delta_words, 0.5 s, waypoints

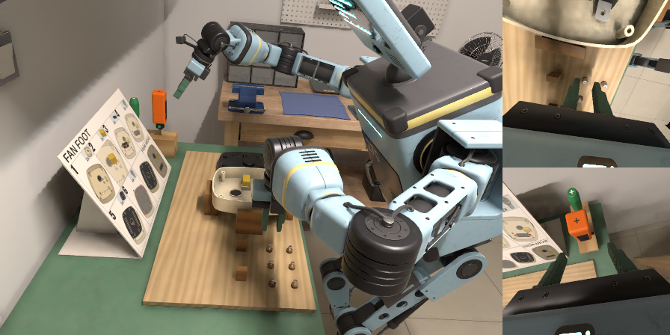R -197 415 1182, -52 85 0, 0 0 100, 76. L 101 565 705, 1 100 9, 100 -1 2, 24. Base. Camera 1450, 5 50 86, 100 -9 0

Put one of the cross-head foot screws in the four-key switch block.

R right 0 L right 1 down 49 near 10 tipaway 0 B500500500
